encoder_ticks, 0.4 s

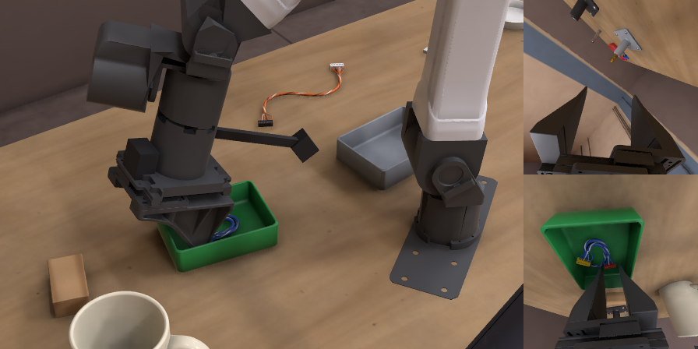R joints 29 -4 132 35 83 -24, 290 -169 18, 19 25 -95, -80 59 0, 26. L joints -22 -50 157 3 51 15, 327 281 152, 91 -32 -26, 17 87 -46, 75. Camera -40 401 624, 32 -71 -63, -92 -40 -1
2376,2007,3546,2452,2990,1777,26,1802,1476,3837,2080,2628,2223,75

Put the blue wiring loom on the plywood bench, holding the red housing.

2376,2008,3546,2452,2990,1778,14,1802,1476,3837,2080,2628,2223,75
